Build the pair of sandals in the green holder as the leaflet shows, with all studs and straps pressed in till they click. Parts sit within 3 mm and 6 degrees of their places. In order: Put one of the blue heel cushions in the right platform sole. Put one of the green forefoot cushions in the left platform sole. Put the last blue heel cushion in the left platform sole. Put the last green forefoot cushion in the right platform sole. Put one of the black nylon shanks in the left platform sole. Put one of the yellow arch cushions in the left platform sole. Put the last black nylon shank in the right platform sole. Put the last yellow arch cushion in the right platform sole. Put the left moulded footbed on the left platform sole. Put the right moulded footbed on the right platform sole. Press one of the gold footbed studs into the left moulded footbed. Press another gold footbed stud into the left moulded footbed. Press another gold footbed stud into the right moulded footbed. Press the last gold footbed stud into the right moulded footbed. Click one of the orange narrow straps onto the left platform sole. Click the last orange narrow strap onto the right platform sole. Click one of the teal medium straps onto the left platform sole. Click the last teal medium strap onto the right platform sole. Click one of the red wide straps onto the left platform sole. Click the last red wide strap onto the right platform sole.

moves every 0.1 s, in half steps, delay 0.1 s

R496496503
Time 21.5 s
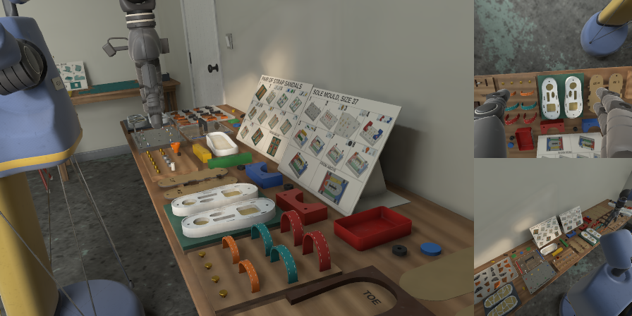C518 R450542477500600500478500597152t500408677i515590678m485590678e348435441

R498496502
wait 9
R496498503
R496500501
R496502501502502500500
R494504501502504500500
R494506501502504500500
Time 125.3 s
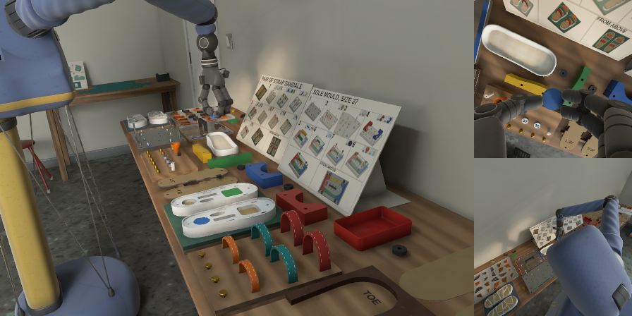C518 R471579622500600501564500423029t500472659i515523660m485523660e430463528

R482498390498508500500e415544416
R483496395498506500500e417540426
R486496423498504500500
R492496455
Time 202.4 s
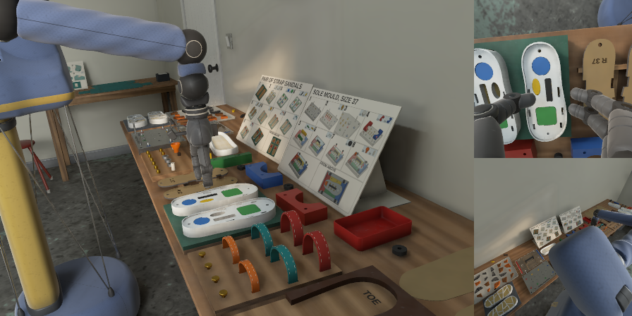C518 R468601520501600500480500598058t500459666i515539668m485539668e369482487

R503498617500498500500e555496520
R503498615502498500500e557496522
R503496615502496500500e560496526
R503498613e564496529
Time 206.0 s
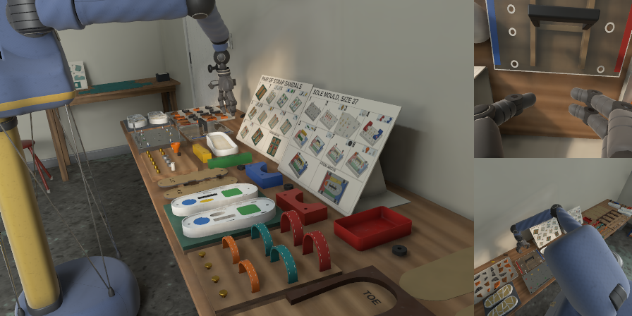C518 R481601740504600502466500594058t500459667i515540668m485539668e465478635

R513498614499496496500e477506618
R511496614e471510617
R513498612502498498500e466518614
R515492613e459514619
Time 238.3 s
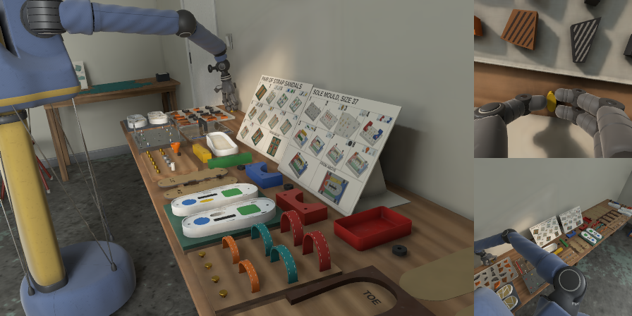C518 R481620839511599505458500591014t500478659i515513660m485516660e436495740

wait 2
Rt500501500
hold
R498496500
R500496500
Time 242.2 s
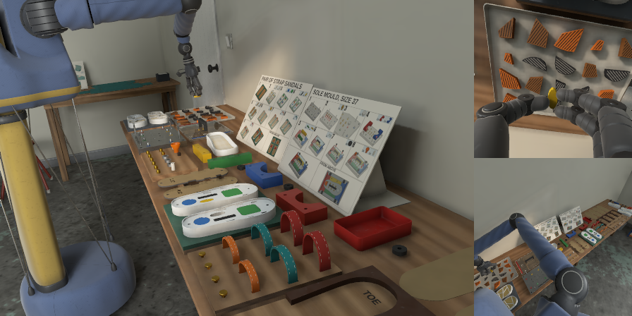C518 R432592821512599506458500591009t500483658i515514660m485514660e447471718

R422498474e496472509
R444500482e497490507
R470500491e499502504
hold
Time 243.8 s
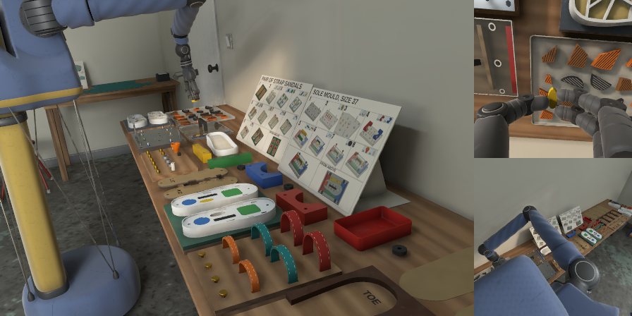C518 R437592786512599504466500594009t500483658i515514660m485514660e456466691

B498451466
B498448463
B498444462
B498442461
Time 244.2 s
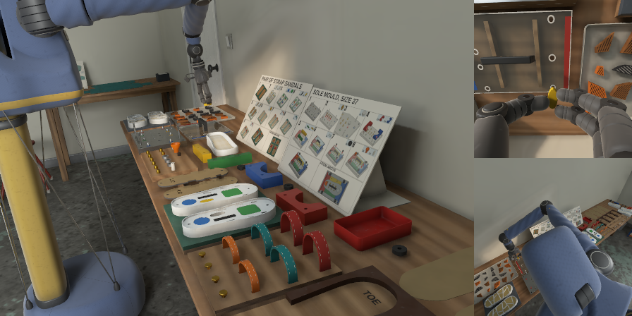C518 R457592751512599503476500597009t500483658i515514660m485514660e466466656

B497441460
B497440458
B497440458
B497441459
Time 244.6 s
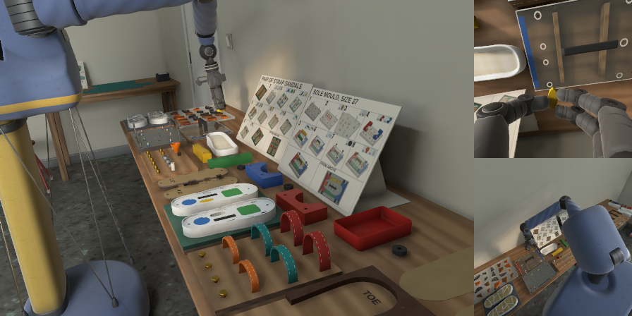C518 R475592707512599502487500599009t500483658i515514660m485514660e472466612

B498442460
B498443461
B498446463
B498449465
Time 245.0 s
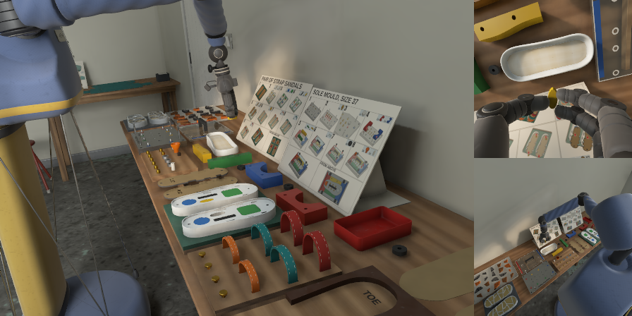C518 R487592662512599500499500600009t500483658i515514660m485514660e474466568

B498452467
B498456470
B499461473
B499466477
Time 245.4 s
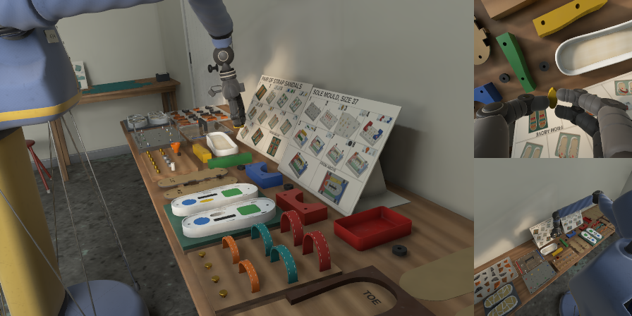C518 R493592625512599499508500600009t500483658i515514660m485514660e471466531

B499471480
B499476484
B500482488
B500488492
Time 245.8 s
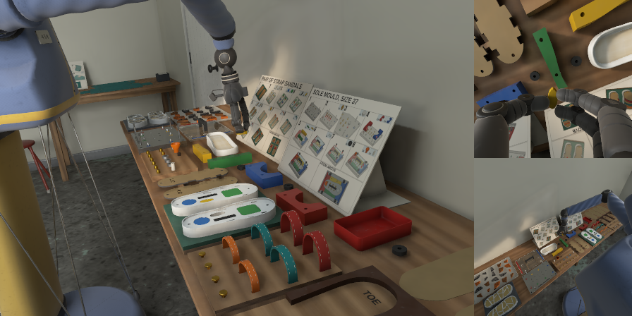C518 R495592603512599498514500599009t500483658i515514660m485514660e467466509

hold
hold
hold
hold
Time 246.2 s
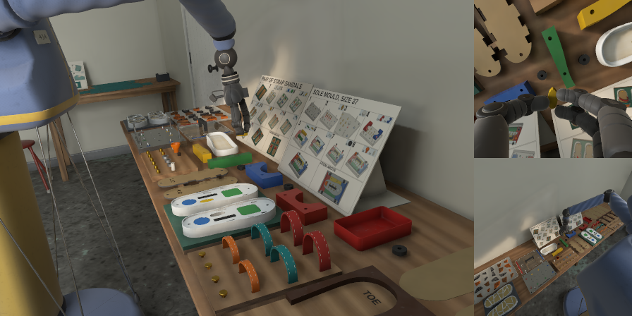C518 R495592600512599498515500599009t500483658i515514660m485514660e466467504

hold
R498480498
R497466496
R493470471500496500500
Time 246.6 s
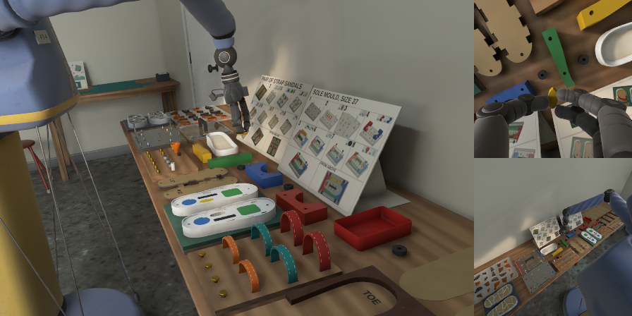C518 R496590599512599498515500599009t500483658i515514660m485514660e466466503

R486484437500492500500
R483492408500490500500e471492410
R480496394500488500500e463490397
R480498390498488502500e458496394
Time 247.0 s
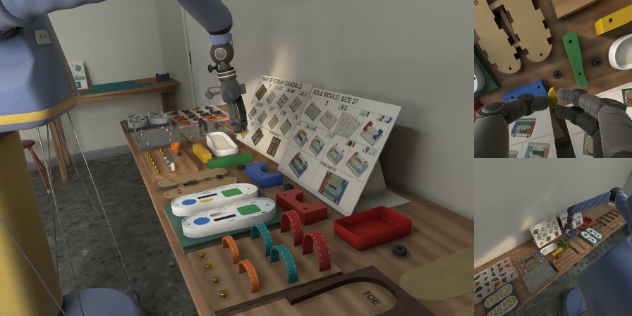C518 R493587584513599499509500600009t500483658i515514660m485514660e462463490

R480498390498488502500e452498393
R482496390498488500500e445498392
R482498390498488500500e442502395
R480498390500488502500e436504396
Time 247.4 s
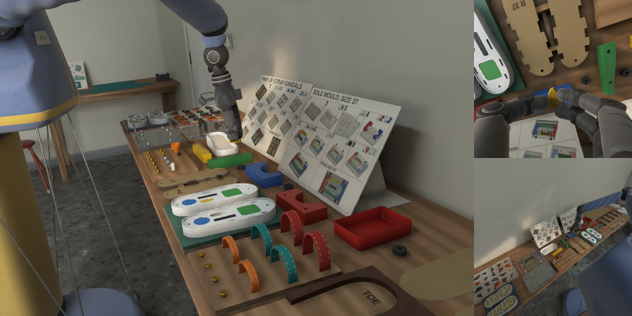C518 R490587560513599500500500600009t500483658i515514660m485514660e452461468

R480498390500486502500e430502399
R480496390498488500500e430504407
R480496390498488500500e424506408
R482498390498488500500e420508411
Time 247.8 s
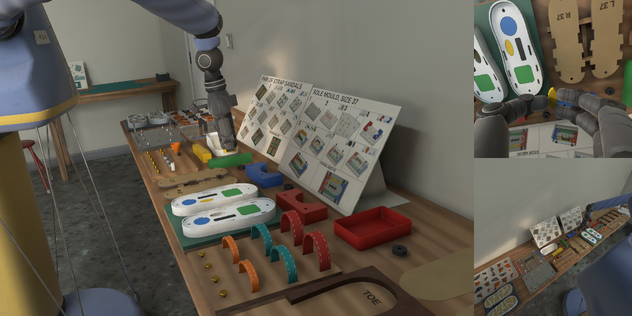C518 R485587533512599502489500599009t500483658i515514660m485514660e434461441

R479498388498488500500e418508418
R480496390498488500500e414508420
R480500390500488500500e409510423
R480508392500488500500
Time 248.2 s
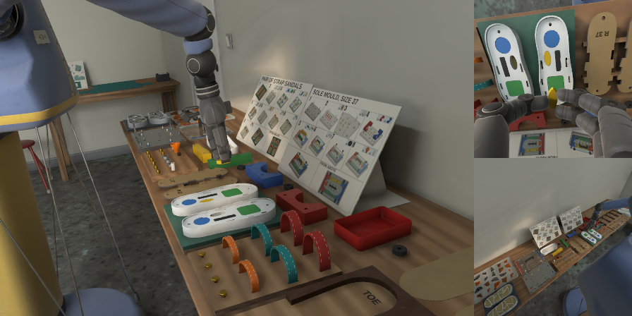C518 R482587512512599502481500598009t500483658i515514660m485514660e420462428

R481520396498488500500
R485544407498492500500
R486564425498496500500e456530470
R489570453e481528487
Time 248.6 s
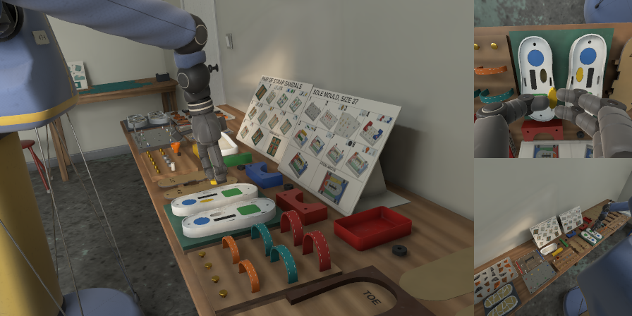C518 R479594491511599503474500597009t500483658i515514660m485514660e403467415

R494562479e495524495
R497546496
R498528500
R496514501
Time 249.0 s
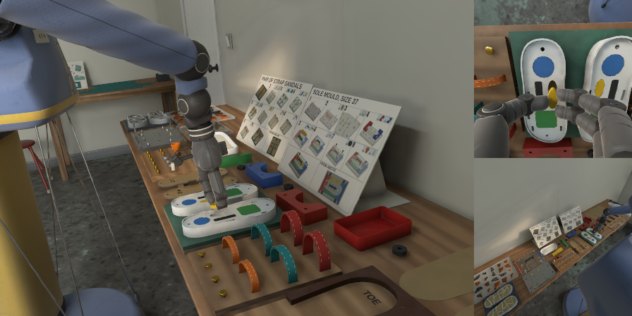C518 R478607486511599503473500596009t500483658i515514660m485514660e402472414

hold
hold
hold
R498498502500498500500
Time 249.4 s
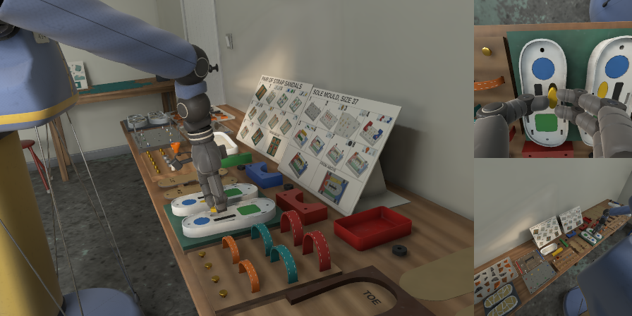C518 R478608486511599503474500596009t500483658i515514660m485514660e402473414

R496502503500496500500
R492504501500492500500
R492506501
R494506501
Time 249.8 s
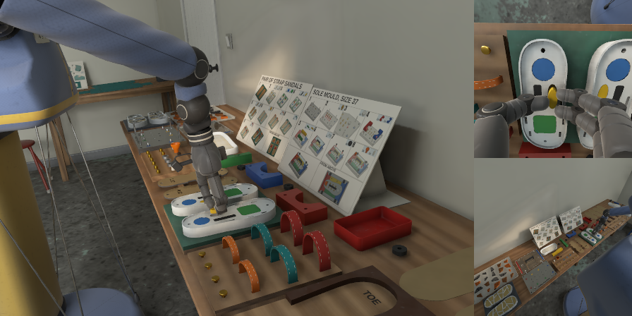C518 R477609486511599503470500595009t500483658i515514660m485514660e402473414

R498506502
R501504504
hold
R497500505
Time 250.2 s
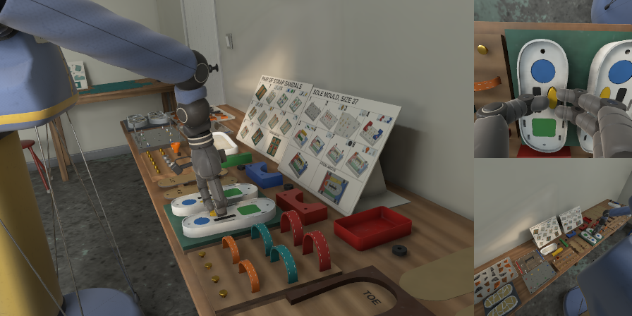C518 R478610486511599503470500595009t500483658i515514660m485514660e402474414

R494500503
R494500501
R496502499
R500500498
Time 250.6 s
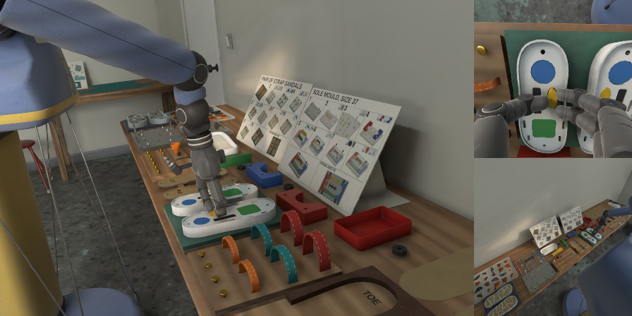C518 R477611486511599503470500595009t500483659i515514660m485514660e402474414

R500502500
R499504504
R499504504
R498502502500500498500
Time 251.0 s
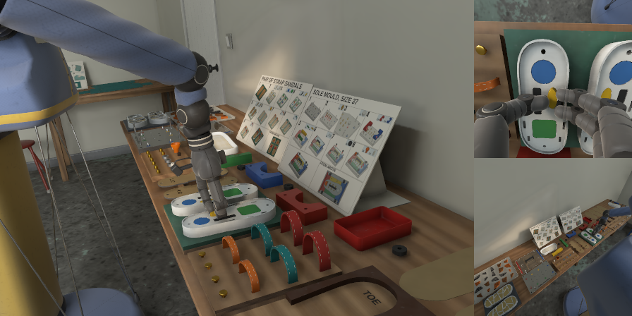C518 R477611486511599504470500595009t500482659i515514659m485513660e402474414

R498496500
hold
R498498500500500500500
hold
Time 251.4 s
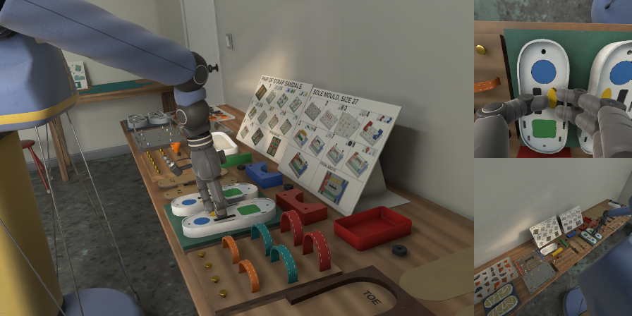C518 R477611486511599504469500595009t500482659i515514659m485513660e402474414

hold
hold
R498498500t500506497i500496499m500497499
Rt500501500i500499500m500499500
Rt500498500i500501500m500501500
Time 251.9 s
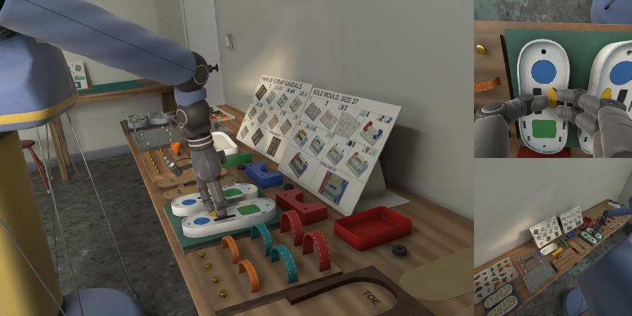C518 R477611486511599504469500595009t500482659i515514660m485513660e402474414

Rt500497500i500503500m500503500
Rt500495500i500505500m500505500
Rm500505500
Ri500505501
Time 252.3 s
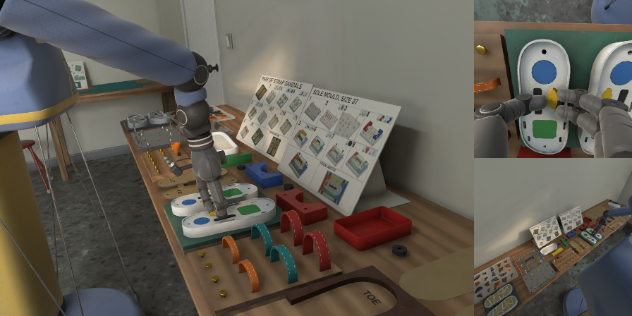C518 R477611485511599504469500595015t500478659i515516659m485517660e402474414

Ri500505502
Ri500505502
Ri500505502
Ri500505502
Ri500505502
Ri500505502
Ri500505502
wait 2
R498482502t500493500i500513503m500508500
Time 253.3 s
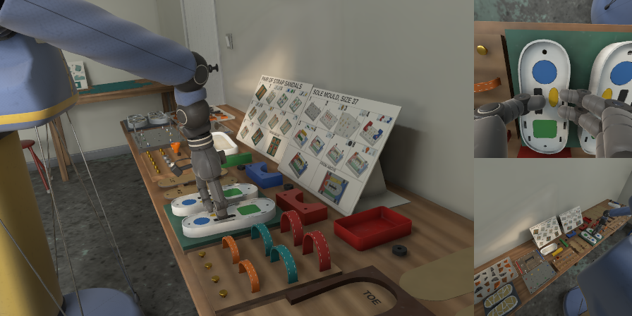C518 R477611485511599504469500595020t500477659i515519659m485519660e402474414

R497464505t500486500i500525504m500517502
R495444515t500484507i500528515m500524515
R489436530t500476517i500519515m500522516
R479448561498500502500i500508511e523482514
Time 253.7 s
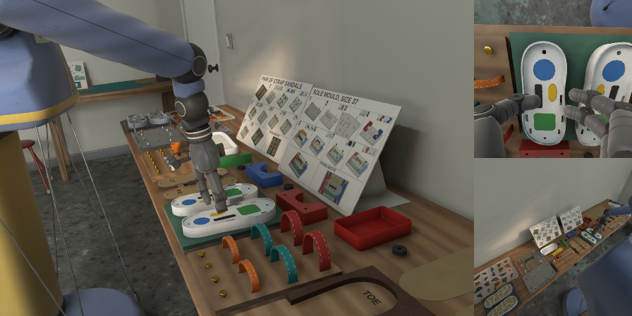C518 R477605486511599504469500595050t500465661i515540666m485534665e400473413

R470470589t500488509i500504505m500510505e548484530
R465488606497498505500e567490543
R463494607497498507500m500504502e570494546
R461498607499498506500e571500552
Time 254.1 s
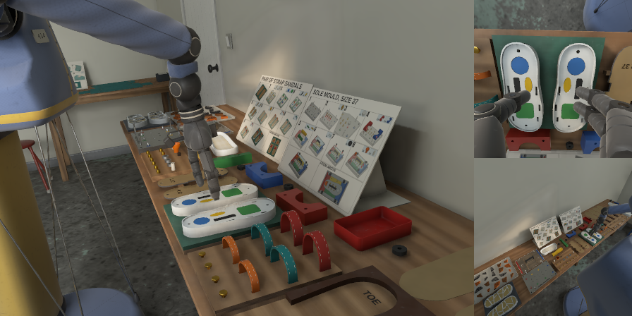C518 R471598503510599503469501595083t500446677i515552677m485551677e409469418

R463496607499498504500e571500556
R463498607499498504500e575502563
R463496607499498506500e576498569
R463496607e572502572
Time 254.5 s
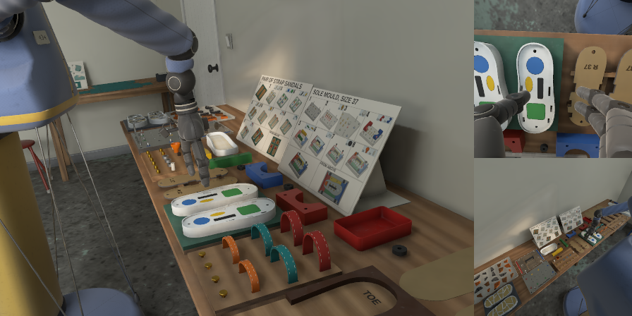C518 R464598525507600501468501595084t500447676i515553678m485553678e425468432

R463498607501498504500e572502580
R463498607499496506500
R463496607
R462500605501498504500
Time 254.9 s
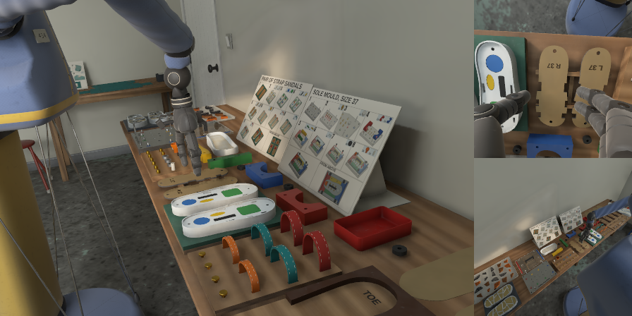C518 R456598547503600500466501594084t500447676i515553678m485553678e442468450

R463504598501498504500e555512587
R472512578e542516576
R480520557500500502500e530520551
R487524529
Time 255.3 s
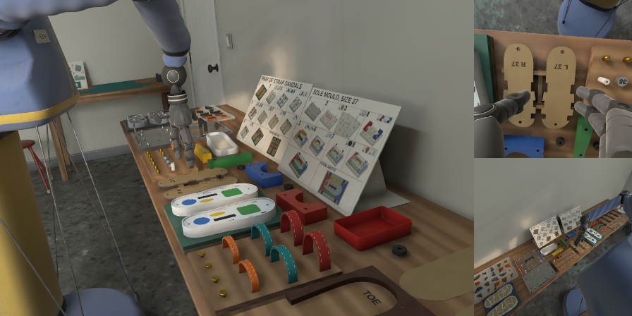C518 R449599567501600500465501594084t500447676i515553678m485553678e454470470

R496522509
R496518501
hold
R498496502
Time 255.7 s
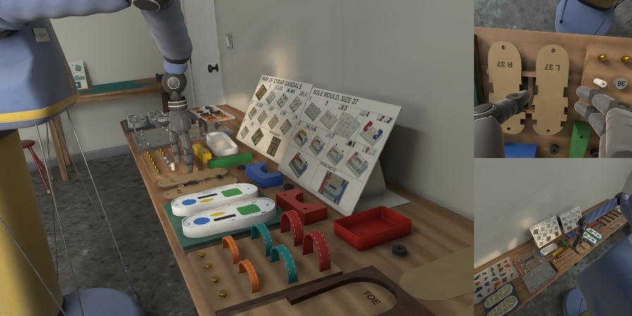C518 R447604570500600500465500594084t500447676i515553678m485553678e456474474

hold
R498500502
R500512502
R503528504498500500500
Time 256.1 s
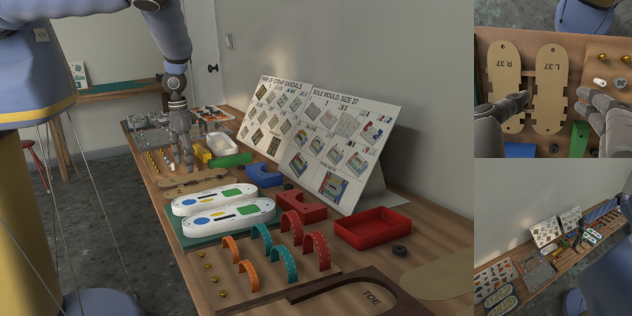C518 R448605571500600500465500594084t500447676i515553678m485553678e456474474

R503536504
R501536504
R500528502
R498520500
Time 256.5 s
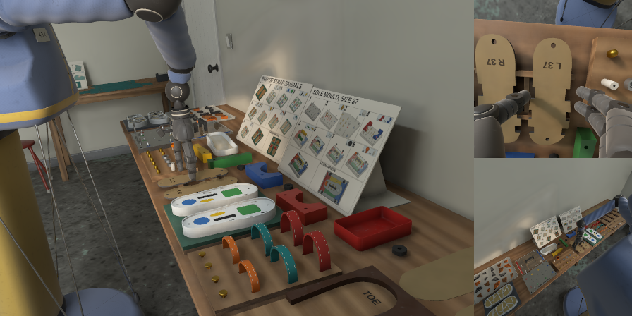C518 R449613571500600499465500594084t500447676i515553678m485553678e457481475

R496512501
R496510503
R498506502
hold
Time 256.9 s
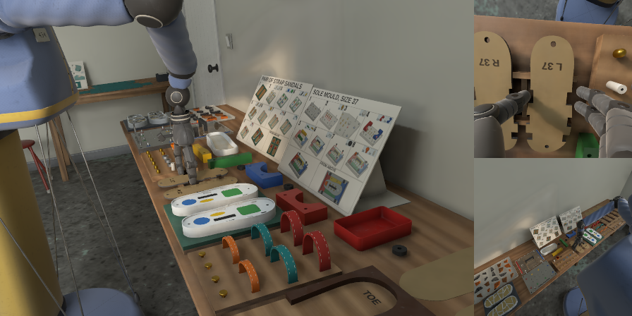C518 R448616571500600499465500594084t500447676i515553678m485553678e457482476

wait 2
Rt500509500i500494500m500492499
Rt500503502i500497502m500497502
Rt500503502i500497501m500497501
Rt500503502i500497501m500497501
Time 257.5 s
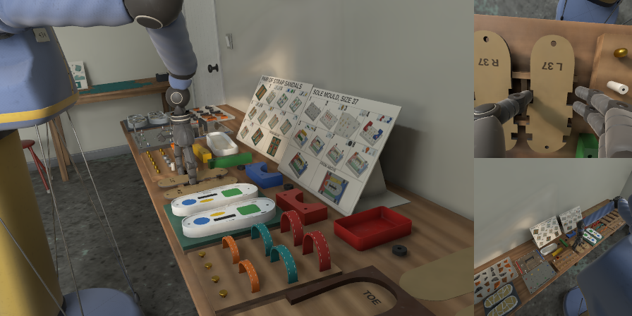C518 R448616571500600500465500594075t500452677i515549678m485548678e457483475

Rt500506501i500497501m500496501
Rt500507501i500497502
Rt500507500i500497501m500497501
Rt500507500i500496501m500497501
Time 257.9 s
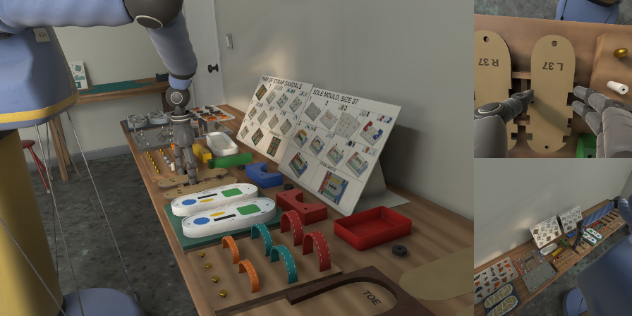C518 R448616571500600500465500594071t500454679i515547680m485548680e457483475

Rt500508500i500495500
Ri500495501m500496501
hold
Rm500495500
R498496502
R498482502e499488494
R500466500e499472492
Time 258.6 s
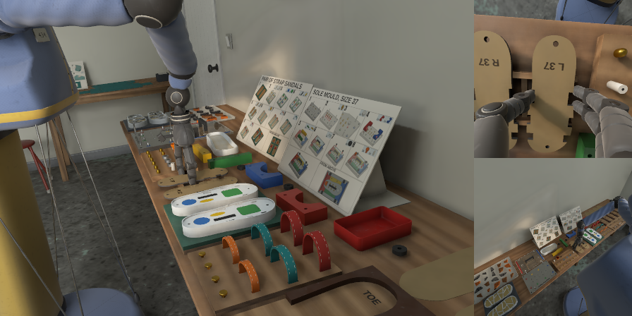C518 R448615571500600500465500594068t500456680i515546682m485549681e457483475

R505448485
R512440463
R524456432
R533478406e444478405
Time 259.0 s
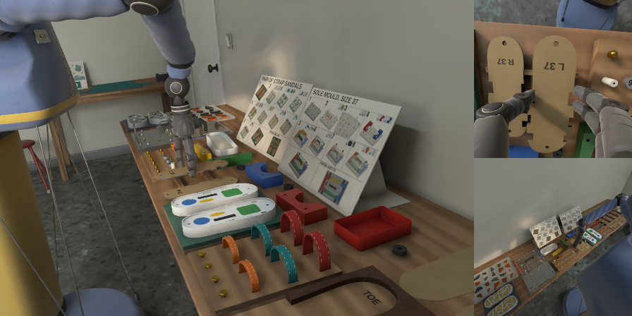C518 R450606567500600500465500594068t500457680i515546682m485549681e455475470

R540492397e440486407
R539496401498498500500e442492415
R532496419e451492434
R523500437e460496448
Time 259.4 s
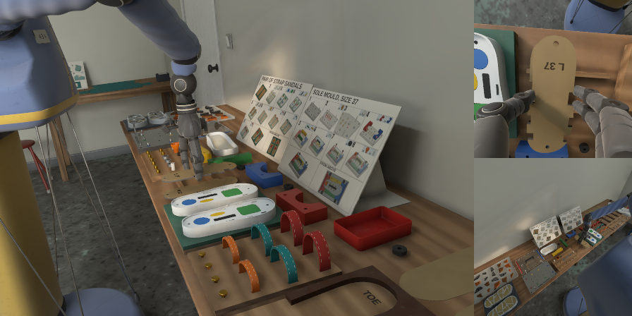C518 R458603547500600500465500594068t500457680i515546682m485549681e443471451

R516496456
R511498472
R504498487
hold
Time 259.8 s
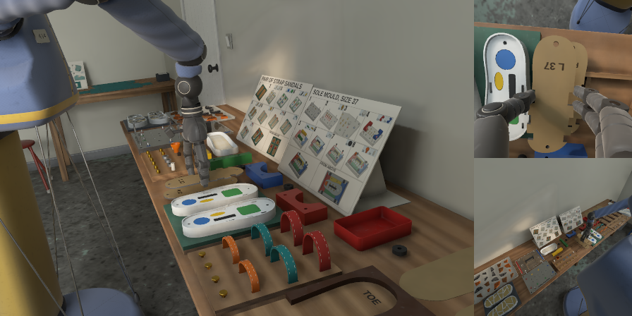C518 R463604536500600500464500593068t500457680i515546682m485549681e437470444

hold
R498496502
R500496498
R505498485
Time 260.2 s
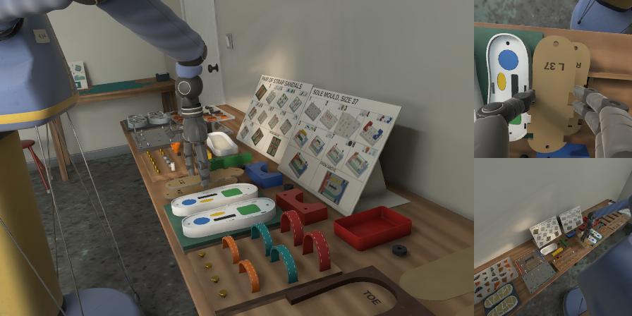C518 R463604535500600499464501593068t500457680i515546682m485549681e436470443

R510498468
R514496455
R517496450500500502500
R519498448e467496465
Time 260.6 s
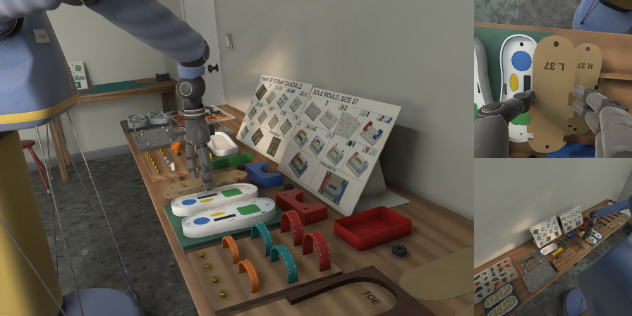C518 R466604527500600499464500593068t500457680i515546682m485549681e432470439

R519498450e470498471
R516498456e473496473
R512500465
R506500477
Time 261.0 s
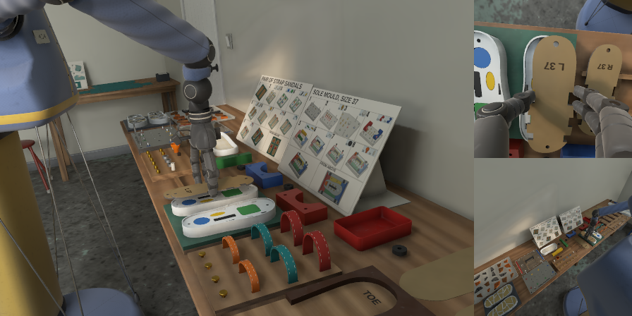C518 R470604517499600500464500593068t500457680i515546682m485549681e427470433

R503502485
R502502491
R501504496
R498502498
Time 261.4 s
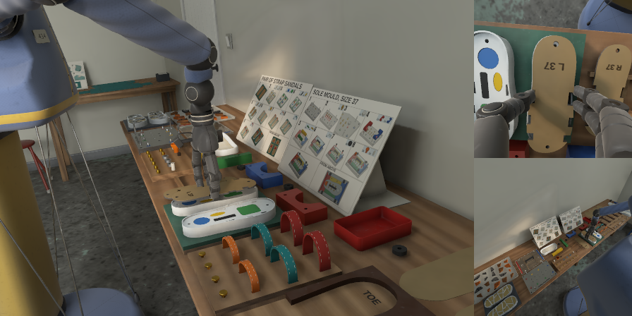C518 R471605514499600500464500593068t500457680i515546682m485549681e425470431

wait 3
Rt500503500i500497500m500497500
Rt500501500i500499500m500499500
Rt500498500i500502500m500502500
Rt500497500i500503500m500503500
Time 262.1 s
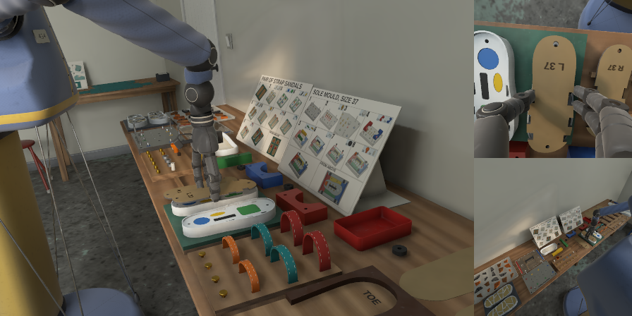C518 R471605513499600500464500593069t500456680i515546682m485549681e424470431

Rt500497500i500504500m500503500
hold
Rt500496498i500503498m500500498
Rt500495498
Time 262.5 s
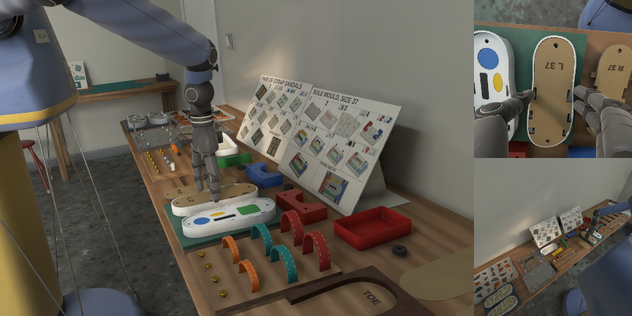C518 R471605513499600500464500593075t500453680i515550682m485552681e424470431

R498496502t500496497i500501497m500499497
R498492502t500497498m500500498
hold
hold
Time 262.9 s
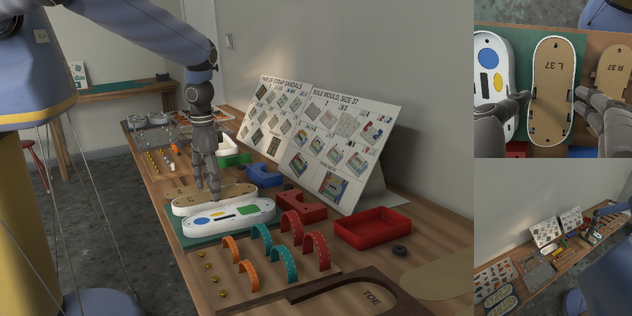C518 R471605513499600500464500593080t500448677i515551679m485551679e424470431

hold
R498482500t500498500i500501500m500502500
R497470507
R487476529t500499500
